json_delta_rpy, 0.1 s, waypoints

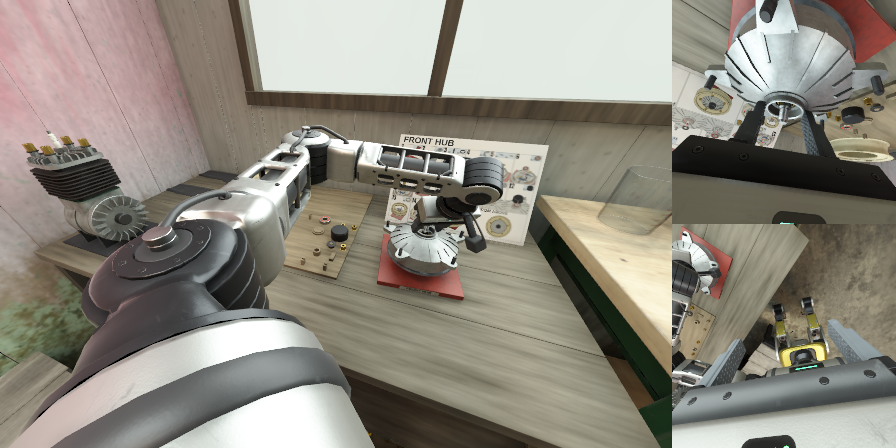R 341 26 488, 0 0 -100, 0 -100 0, 110. L 506 352 129, 27 50 -83, -89 46 -1, 48. Base. Head 60 35. Camera 86 77 448, 42 71 -57, 86 -51 0

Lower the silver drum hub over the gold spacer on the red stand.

{"right": {"position": {"x": -1.4, "y": 0.3, "z": 0.2}}, "left": {"position": {"x": -0.9, "y": 0.5, "z": 0.0}, "rotation": {"roll": 0.6, "pitch": 0.4, "yaw": -0.5}, "grip": 0.53}, "base": {"forward": -0.1, "left": 0.0, "turn_left": 0.0}, "head": {"pan": -0.1, "tilt": 0.0}}
